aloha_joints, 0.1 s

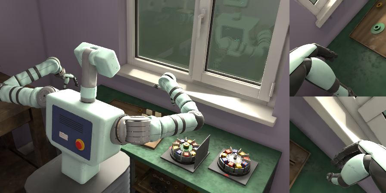R joints 78 41 -50 93 77 -111 98, 619 -111 941, 2 -5 -100, 100 -9 2, 18, tips 13 24 104, 20 54 105, 5 54 105. L joints -33 75 55 128 104 -83 43, 357 459 969, 0 0 -100, -100 0 0, 81, tips 13 10 103, 18 -89 104, 3 -90 105. Torso joints 191. Base. Camera -661 -787 1782, 72 50 -49, 58 -82 1
[-0.572, 1.303, 0.964, 2.239, 1.815, -1.440, 0.755, 1.00, 0.013, 0.010, 0.103, 0.018, -0.089, 0.104, 0.003, -0.090, 0.105, 1.367, 0.710, -0.874, 1.627, 1.343, -1.934, 1.713, 0.22, 0.013, 0.024, 0.104, 0.020, 0.054, 0.105, 0.005, 0.054, 0.105, 0.191, 0.000, 0.000, 0.000]

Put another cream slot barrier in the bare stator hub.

[-0.572, 1.303, 0.966, 2.241, 1.816, -1.441, 0.756, 1.00, 0.013, 0.010, 0.103, 0.018, -0.089, 0.104, 0.003, -0.090, 0.105, 1.357, 0.516, -0.785, 1.603, 1.312, -2.025, 1.673, 0.22, 0.013, 0.024, 0.104, 0.020, 0.054, 0.105, 0.005, 0.054, 0.105, 0.191, 0.000, 0.000, 0.000]
